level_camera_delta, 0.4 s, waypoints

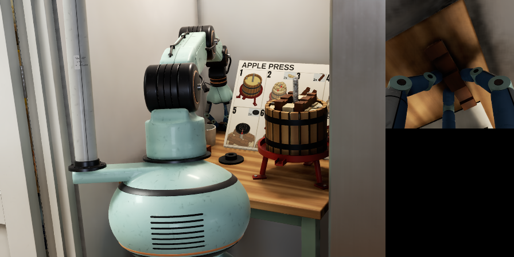R 67 675 2213, 4 100 8, 100 -5 8, 27, tips 0 -20 146, 22 13 147, -17 8 145. Base. Camera 1423, -2 30 95, 100 6 0

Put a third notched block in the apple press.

R500460500500500500485t500503499i491494497m505501498 B499500500
